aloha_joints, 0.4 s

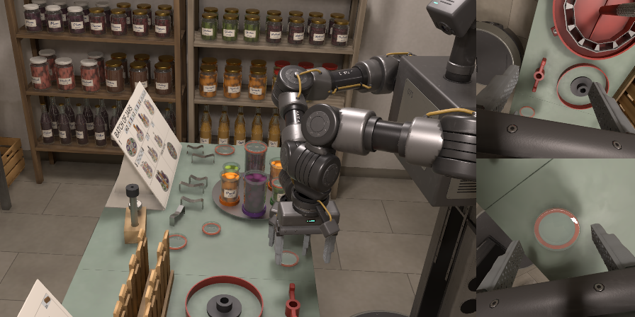R joints 91 -12 -114 84 -66 4 -56, 451 63 58, 0 0 -100, 89 -46 0, 84. L joints 131 45 -128 103 -78 25 50, 503 390 299, 0 0 -100, 100 -1 0, 87. Torso joints 734. Base. Camera 741 1193 993, -11 -86 -50, -99 10 4
[2.284, 0.793, -2.231, 1.794, -1.356, 0.444, 0.874, 0.79, 1.594, -0.210, -1.984, 1.467, -1.156, 0.066, -0.978, 0.77, 0.734, 0.000, 0.000, 0.000]

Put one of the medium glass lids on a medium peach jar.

[2.285, 0.793, -2.230, 1.795, -1.357, 0.445, 0.873, 0.79, 1.538, -0.215, -2.049, 1.439, -1.099, 0.028, -0.995, 0.77, 0.733, 0.000, 0.000, 0.000]
